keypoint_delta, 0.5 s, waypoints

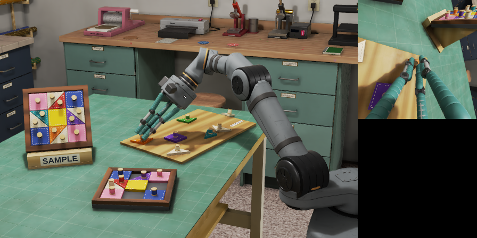R -122 597 1533, -68 69 -25, -65 -72 -24, 17. Camera 641, -1 34 94, 100 2 0

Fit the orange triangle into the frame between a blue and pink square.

R502469486490486493512510502
